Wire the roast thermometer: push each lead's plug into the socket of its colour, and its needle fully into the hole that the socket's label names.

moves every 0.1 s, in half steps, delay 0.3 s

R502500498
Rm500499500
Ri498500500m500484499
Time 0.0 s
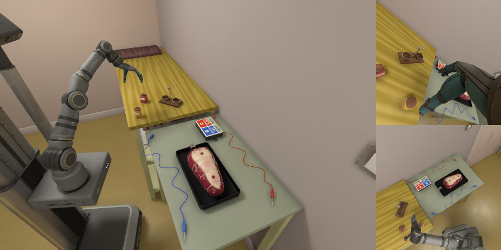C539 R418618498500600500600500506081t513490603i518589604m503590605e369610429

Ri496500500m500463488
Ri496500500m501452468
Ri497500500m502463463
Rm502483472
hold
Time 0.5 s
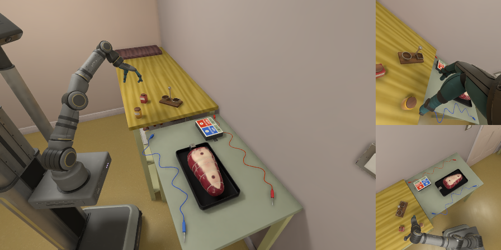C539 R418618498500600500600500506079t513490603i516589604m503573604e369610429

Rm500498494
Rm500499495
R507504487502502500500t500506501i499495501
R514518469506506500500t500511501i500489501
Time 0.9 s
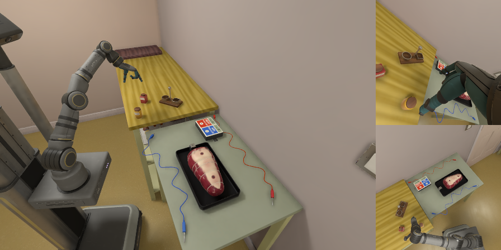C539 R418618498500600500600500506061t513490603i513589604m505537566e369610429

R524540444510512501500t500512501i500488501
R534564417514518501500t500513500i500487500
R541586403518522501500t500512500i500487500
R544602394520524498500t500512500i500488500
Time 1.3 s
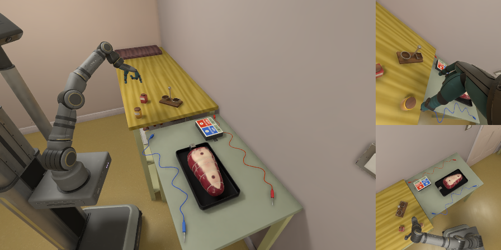C539 R419620496500600501600500504049t513497604i513581605m505536562e367607427

R542612392520526498500t500503500i500498500
R540616395520526498500t501512499i501490499m500500499
R538620399520526498500t499500500i500498500m500501500
R537622403520526498500t500503500i500495500
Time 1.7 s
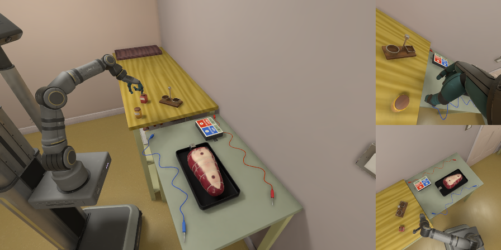C539 R426632482502599511600499492028t513511605i513566605m505536562e361594410

R537626407520526496500t500502500i500497500m500500501
R535628413520528496500t502519496i502481496m500500499
R534630423518526495500t500501500i499500500m500500501
R529628438518526495500t500507499i500495499m500500499
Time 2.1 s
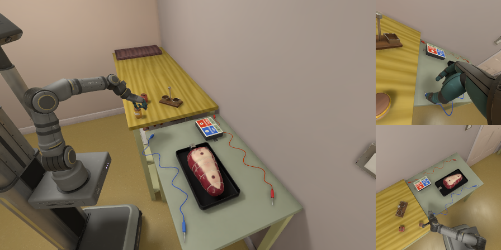C539 R432650467505597522598500478023t513514604i513562605m505537562e361589397

R523616454516522495500t499493502i499510502m500500501
R518596471514518495500t499496501e489518561
R511568485510512497500i499506501
hold
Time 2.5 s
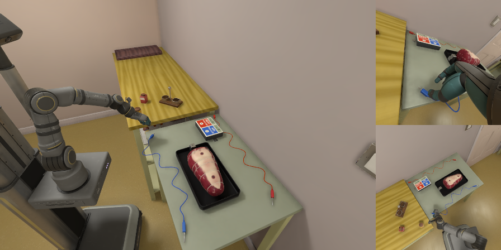C539 R437668457511595529594500466012t513522604i513555604m505537562e362589395

hold
hold
hold
hold
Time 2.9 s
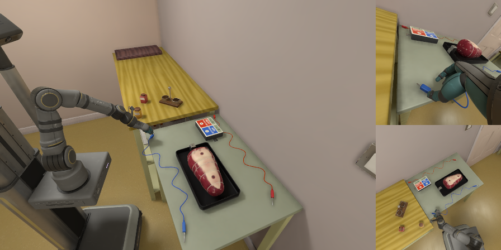C539 R439681454515593534591500459018t513518605i513561605m505537563e361592403

hold
hold
R502498498
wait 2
R504508500t500504499i500497499
R506520502t501509498i501492498m500500498
R510536505500502500500t500504500i500497500m500500499
R511546509t501508499i501493499m500500498
R509546507t500496501i500503501m500500501
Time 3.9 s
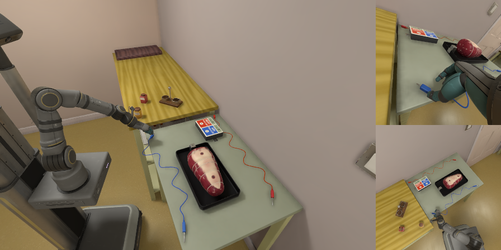C539 R439681454516593534591500458018t513518605i513561605m505537563e361592404

R506536506
R504522502i499504501
hold
hold
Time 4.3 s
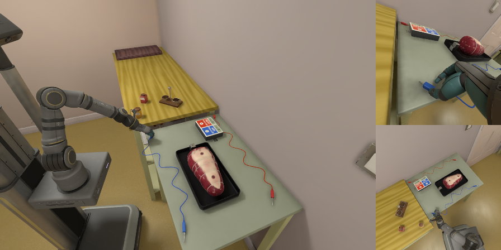C539 R441688455516593534591500458008t513525604i513555604m505537561e360595411

hold
R500500498
hold
hold
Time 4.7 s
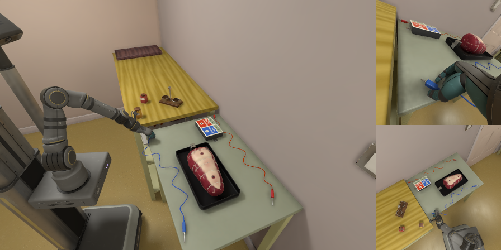C539 R441691456516593534591500457015t513520605i513559605m505537562e360597414

R500504498
R502506498
R502510498
R502500498
Rt499500500
hold
Ri500501500
hold
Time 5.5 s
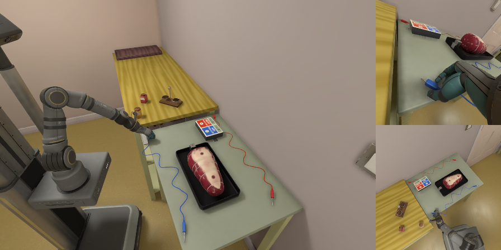C539 R441691455516593534591500458015t513520604i513558605m505537562e360597414

hold
Rt499504500i500496500
Rt500505500i500495500
Ri500495500
Rt499505500i500495500
R502498500t499505500i500495500
Rt499505500i500494500
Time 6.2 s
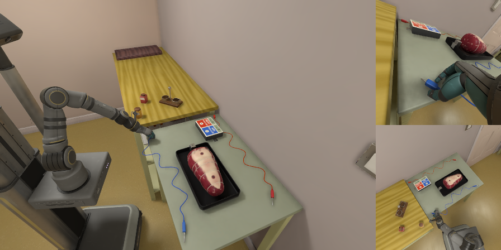C539 R441691456516593534591500458012t513522605i513556605m505537562e360597414

Rt500505500i501494500
Rt500501499i500498499
Rt500505498i501495498m500500499
R500500498t501510497i502491497m500500497
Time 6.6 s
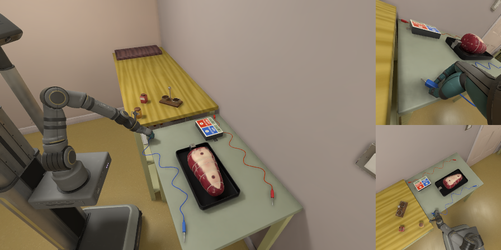C539 R441691456516593534591500457006t513526605i513552606m505537562e360597414

Rt501512496i502489496
Rm500500497
Rt501509497i501492497m500500497
Rt500505499i500495499
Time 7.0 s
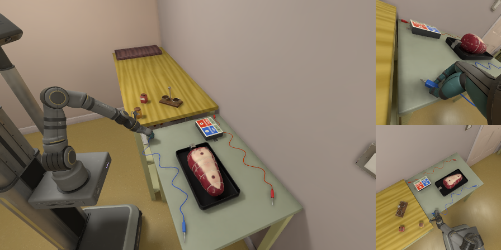C539 R441691456516593534591500457003t513527604i513549605m505537561e360597414

Rt501505499m500500497
hold
hold
R500486498494494502500
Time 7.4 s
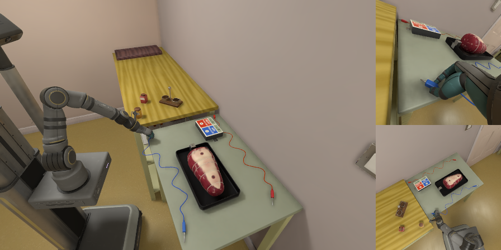C539 R441691456516593534591500458003t513528604i513550605m505537558e360597414

R498468498488488505500
R500444496481478508500
R502424496475470510500
R508412495471464510500
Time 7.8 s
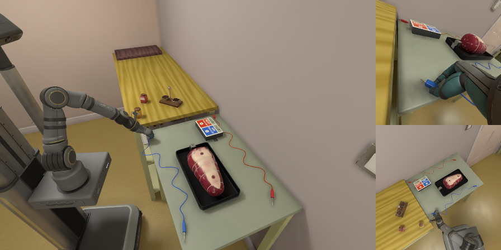C539 R441690456516593534591500458003t513527604i513550606m506537556e360597414

R514408495469462508500
R524408496466462507500
R532412498466462507500
R544418499464460505500
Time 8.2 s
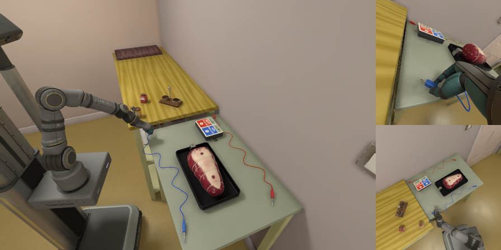C539 R441681455508597524596500471003t513527604i513550606m506537556e364592404

R552422500464460503500
R560430501464460501500
R566436503466460499500
R574444502466462497500
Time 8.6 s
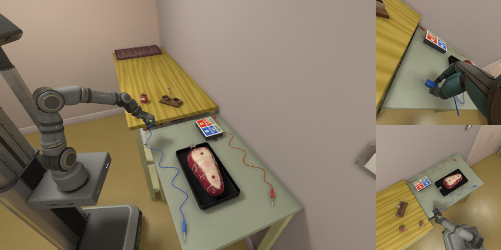C539 R445667454501600507600500491003t513527604i513550606m506537556e366591400

R579450504465460495500
R583458504467462492500
R585464504467460490500i501494498
R587470503467462488500t500507498i501493497
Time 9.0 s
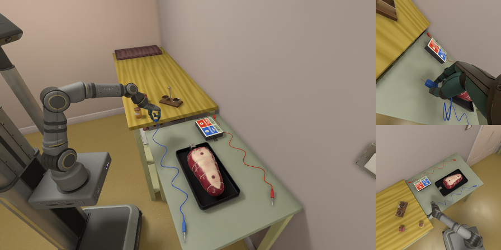C539 R454656454502599488599500512003t513527604i513550606m506537556e370593404

R587478503469460486500t501508498i502492497m500500499
R589484503469462486500t501509497i502491497m500501498
R589490503469460484500t501510497
R591494505471462482500t501511496i501489496m500501498
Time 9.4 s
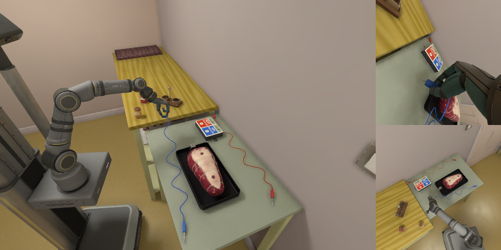C539 R468650455510595471595500532003t513527604i513549606m506537556e377597410

R589500505472460480500t501511497
R589506505472462478500
R589512503474462478500
R589516503474462476500
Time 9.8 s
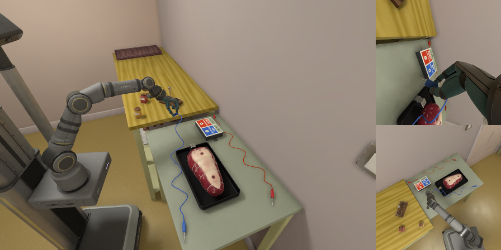C539 R482648455524588459586500552003t513528604i514549605m506538554e385603414

R587522503476462476500
R583530504478460474500
R581536506478460474500
R579544504480460471500
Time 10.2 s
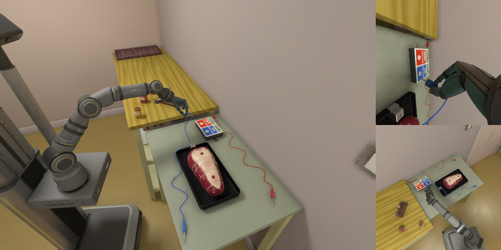C539 R496649456543578454573500568003t513528604i513549605m506538553e393610415

R575552504482462471500
R569560505484462469500
R562566503486462469500
R552568504488462469500
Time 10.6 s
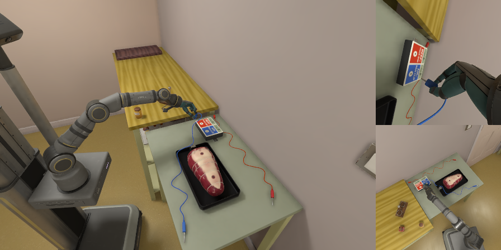C539 R508653457560566455559500580003t513528604i513549605m506538553e400616415

R542568503490464471500
R530560502492470475500
R520550502494478480500t500507498i501492498
R510530501497486488500t500504499i501495499m500499501
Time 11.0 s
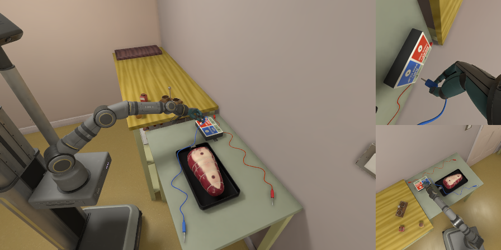C539 R521663458580549466540500592003t513528604i513549605m506538553e405624415

hold
Rm500499502
R500500498i501494498
hold
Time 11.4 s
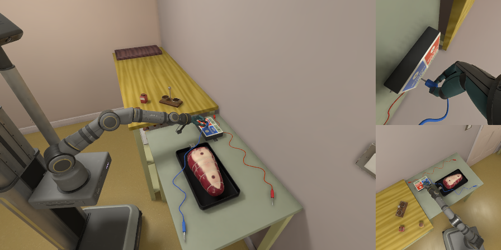C539 R525672460589538476526500596004t513528604i513550606m506538553e407630417

hold
hold
hold
hold
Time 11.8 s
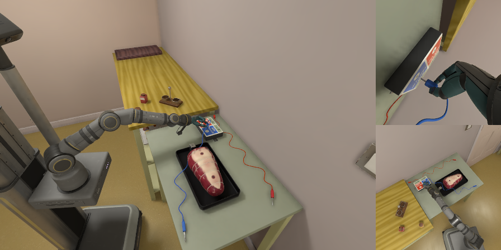C539 R525672460590537477525500597003t513527605i513549606m506537555e407630417

hold
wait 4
R498504496500500498500
R498508496
R498510498
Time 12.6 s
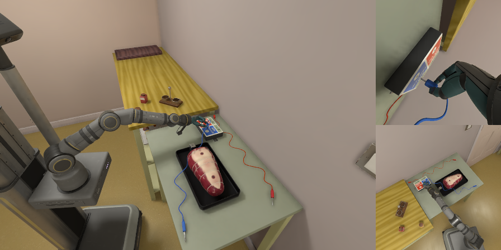C539 R525672460590537477525500597004t513527605i513549606m506537555e407630417

R500508498
R500508498
R500510498
R500512498
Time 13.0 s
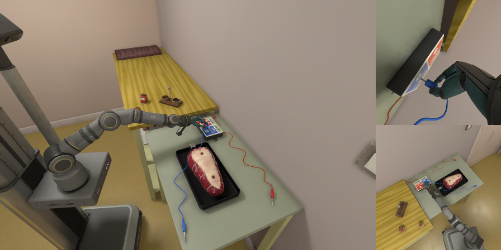C539 R525673459590537477525500597004t513527605i513549606m506537555e407631418

R500510498
R500506498
hold
R500502498
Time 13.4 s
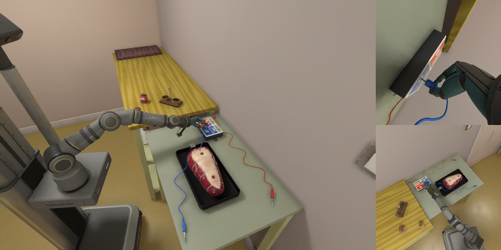C539 R525675459590537477525500597004t513527605i513549606m506537555e407632419

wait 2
R502506498t502509497i501491497m500500501
R502510496t502513496i502487495m500500499
R504516496t503516495i503485494
R502518496t503517494i503483493m500501498
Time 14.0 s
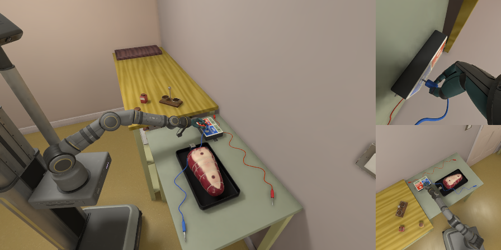C539 R525676459590536477525500597003t513527605i513549606m506537555e407632419

R502522494500500500500t503519493i503481492
R502520494t503521492i503479490
R502524494m500500499
R503528492
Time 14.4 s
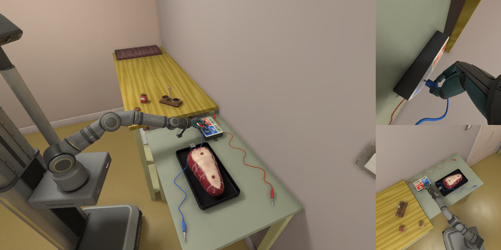C539 R525677459590536477525499597002t513528604i514549605m506537554e407634420

R503530490t506519492
R505530490
R503528490
R503522492
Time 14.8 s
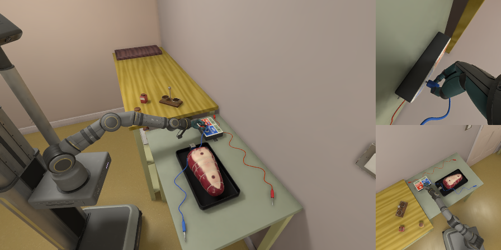C539 R525678460591535477525499597001t510530604i515550606m506538553e407635421

Rt509519493
Rt505519492
hold
hold
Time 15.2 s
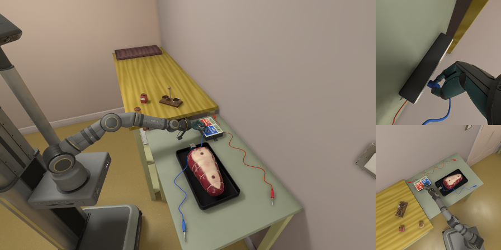C539 R525680459591535478525498597001t509530604i515550606m506538553e407636421

R504508496
R502498498
R502492498
R502490500
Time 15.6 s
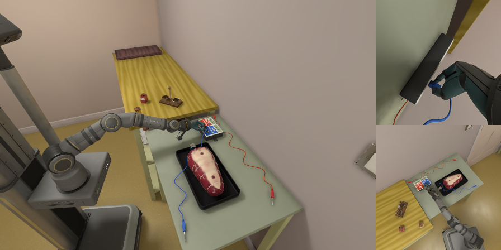C539 R525680459591535478525498597001t508530603i515550606m506538553e407636421

hold
hold
hold
hold
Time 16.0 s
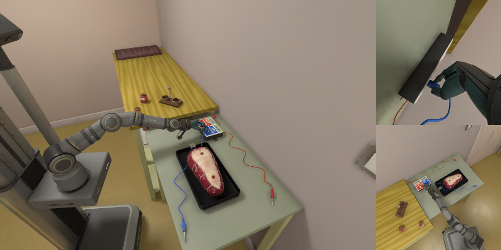C539 R525680459590536477525499597002t510530604i515550606m506538553e407635421

R500498498t502510497i500489496
R500500498t499500500i499500500
Rt500499500i500501500
Rt500499500i500502500
Rt500499500i500502500
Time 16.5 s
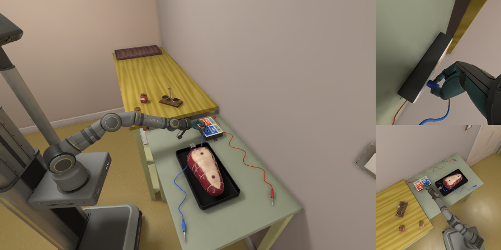C539 R525679459590536477525499597002t511529604i516549606m506538553e407635420

Rt500498500i500503500
Rt501494500i499506500m500499504
Rt502494500m500500505
Rt502496500i498503499m500500505
R496498498i498502499m500500505
R476492502t501496501i499504500m500500504
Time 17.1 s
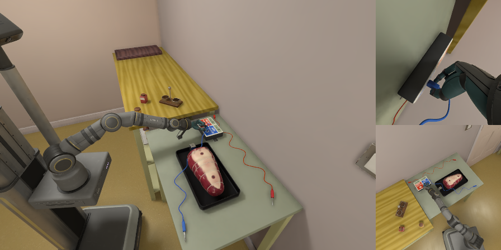C539 R525679459590536477525499597008t510525604i515554606m506537553e407635420

R452484502i499504500m500499504
R419470490
R395460468t500499500
R385454441502506504500
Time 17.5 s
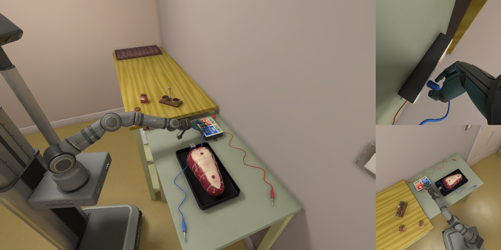C539 R524679459590536477525500597015t512521604i513558605m506537560e406634421

R387454416503514508500
R400458395505522514500
R413462382506530520500
R426466371508536523500
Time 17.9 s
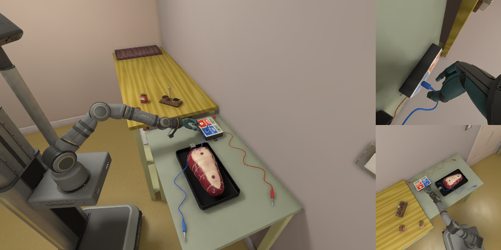C539 R511674457590536477525499597018t513518605i513561605m506536562e393622426

R435468365510538525500
R445472360512538525500
R453476357514538525500
R461478355514538523500
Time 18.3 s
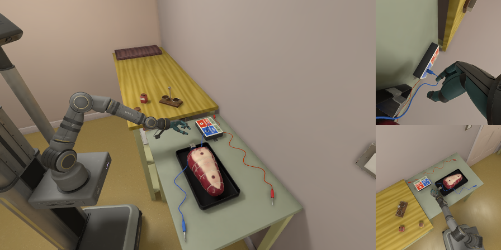C539 R496668440583544467538499593018t513518605i513561605m506536562e381606421

R467482352514538523500
R470484350516538521500
R474488350518538521500
R480490349517538519500
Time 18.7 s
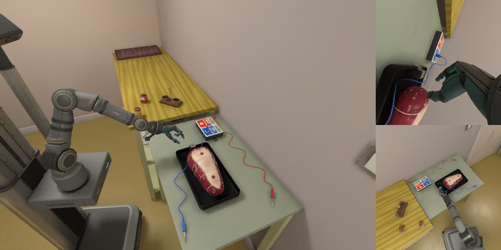C539 R487664418569556455555499583018t513518605i513561605m506536562e374596409

R484492347517538519500
R490496346519538519500
R494498346519538517500
R498502348521538514500
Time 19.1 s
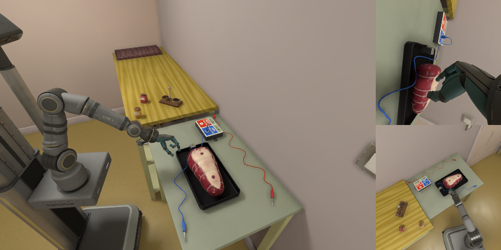C539 R482662394552568448571499570018t513518605i513561605m506536562e372591397

R502506349521538512500
R508516347523538512500
R514526348523536510500
R525538352525536510500
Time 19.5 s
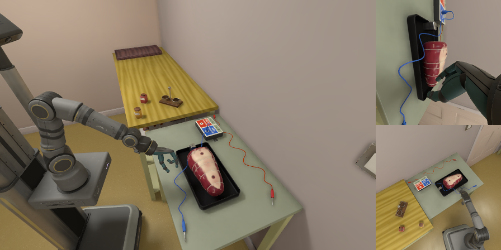C539 R480663371535577447584500554018t513518605i513561605m506536562e374590386

R533550357525536508500e585538461
R545566378523536506500e596550465
R553578406522534504500
R552576440518530505500
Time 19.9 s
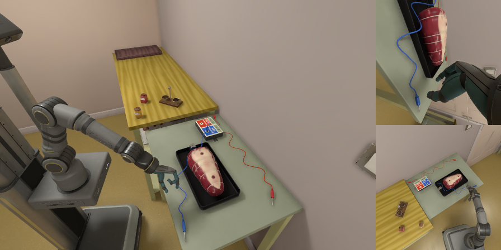C539 R481665350521584450592500539018t513518605i513561605m506536562e381592379

R544566467514522503500
R529544486508514501500
hold
hold
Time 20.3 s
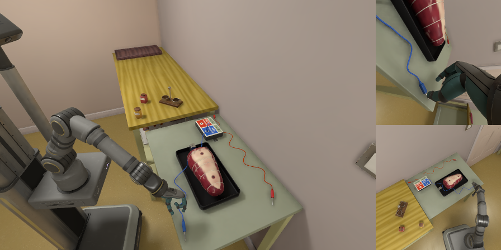C539 R489677331508591460598500519018t513518605i513561605m506536562e396600374

hold
hold
hold
R500500500
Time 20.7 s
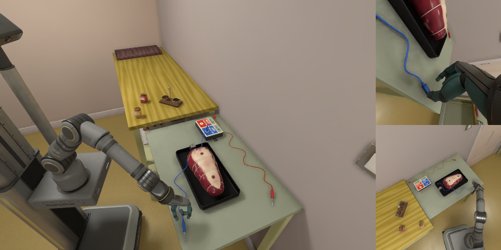C539 R492683330505593463599500513018t513518605i513561605m506536562e401605373

hold
R500502502
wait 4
R502506496t500502499i500499500
R503516492t500506499i500496500m500500499
